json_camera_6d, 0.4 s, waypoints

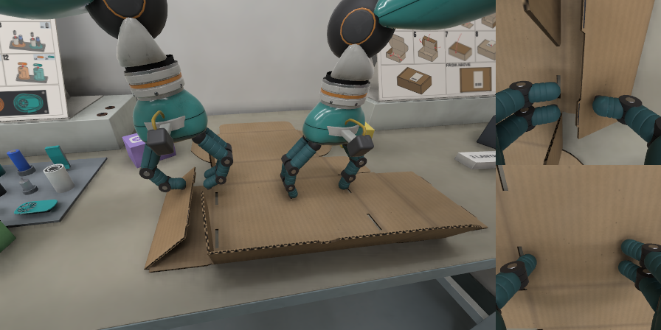R 125 34 376, -2 83 56, -99 6 -13, 82, tips 0 -51 145, 12 49 146, -12 48 146. L -83 33 335, 14 81 57, -98 18 -2, 28, tips 0 21 129, 12 -23 131, -12 -24 131. Base. Head 0 33. Camera 252, 0 -84 -55
{"right": {"position": [0.125, 0.034, 0.376], "rotation": [0.146, 0.554, -0.819, -0.989, 0.062, -0.134], "gripper": 0.082, "thumb": [0.000, -0.051, 0.145], "index": [0.012, 0.049, 0.146], "middle": [-0.012, 0.048, 0.146]}, "left": {"position": [-0.083, 0.033, 0.335], "rotation": [0.123, 0.554, -0.824, -0.983, 0.182, -0.024], "gripper": 0.028, "thumb": [0.000, 0.021, 0.129], "index": [0.012, -0.023, 0.131], "middle": [-0.012, -0.024, 0.131]}, "base": [0.000, 0.000, 0.000], "head": [0.000, 0.579]}

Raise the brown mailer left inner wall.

{"right": {"position": [0.126, 0.044, 0.379], "rotation": [0.155, 0.545, -0.824, -0.988, 0.085, -0.129], "gripper": 0.067, "thumb": [0.000, -0.046, 0.145], "index": [0.012, 0.047, 0.147], "middle": [-0.012, 0.047, 0.146]}, "left": {"position": [-0.136, 0.027, 0.335], "rotation": [0.122, 0.550, -0.826, -0.987, 0.154, -0.043], "gripper": 0.024, "thumb": [0.000, 0.021, 0.128], "index": [0.012, -0.018, 0.130], "middle": [-0.012, -0.018, 0.130]}, "base": [0.000, 0.000, 0.000], "head": [0.000, 0.578]}
